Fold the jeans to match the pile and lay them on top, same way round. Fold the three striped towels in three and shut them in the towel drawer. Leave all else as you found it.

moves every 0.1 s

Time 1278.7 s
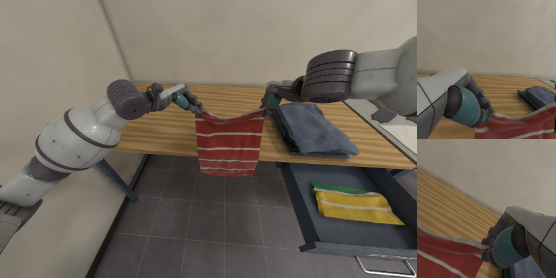C543 R554574366493597522507479597000t519553653i532563655m507562653e651499267 L490574372572569510493521403000t518448654i529436655m505436655e364596282 E505545

R500503505 L501503504
R500504505 L500504505
R500504505 L500504505
R500504504501500500500 L500504504
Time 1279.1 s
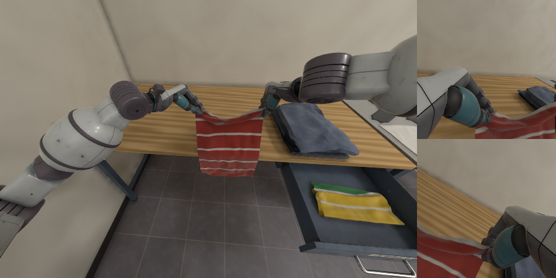C543 R554576368493597522507479597000t519553653i532563655m507562653e651500268 L490576374572569509493521403000t518448654i529436655m505436655e364596282 E505545

R501504504 L500504504501500500500
R501504504 L500504505
R500503505 L501503505
R500503505 L501503505
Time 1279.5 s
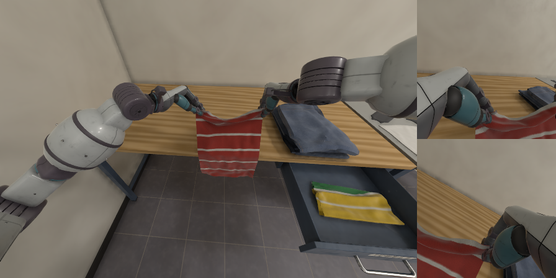C543 R555577370493597523507478597000t519553653i532563655m507562653e650500269 L491577376572569510492522403000t518448654i529436655m505436655e365597282 E505545

R501504505 L500504505
R501504504 L500504504
R500503504 L500504504
R500503504501500500500 L500504504
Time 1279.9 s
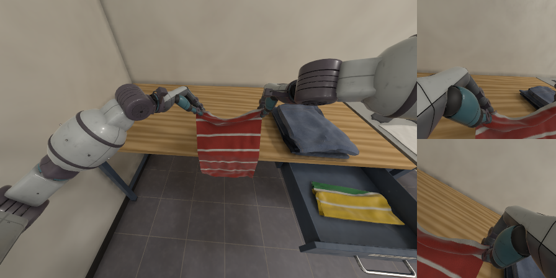C543 R555579372493597523507478597000t519553653i532563655m507562653e649501271 L490579377572569510492522403000t518448654i529436655m505436655e366598282 E505545

R500504505 L500504505
R501504505 L501503505501500500500
R501504505 L501503505
R501504505 L500504505
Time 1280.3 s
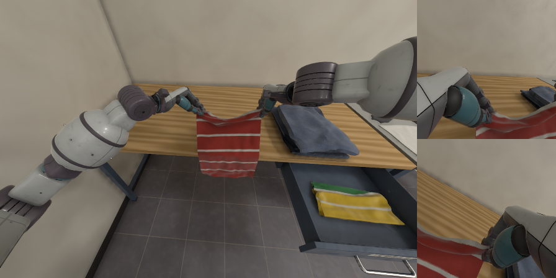C543 R555580374493597523507477597000t519553653i532563655m507562653e649502272 L491580379572569510492523403000t518448654i529436655m505436655e367598283 E505545

R500504504 L500504504
R500503504 L501503504
R500503505 L501503505
R501503505501500500500 L500503505
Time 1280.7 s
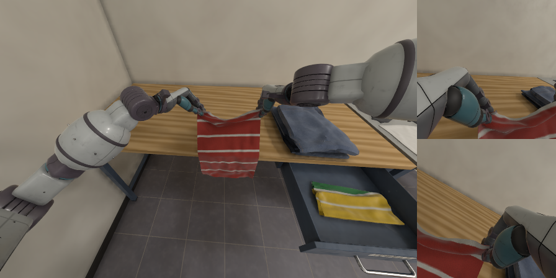C543 R555582376493597523507477597000t519553653i532563655m507562653e648502273 L491582382572569510492523403000t518448654i529436655m505436655e368599283 E505545

R501504505e501506502 L500504505
R500504505 L500504505
R500504505 L500504505501500500500
R500503505 L500503505
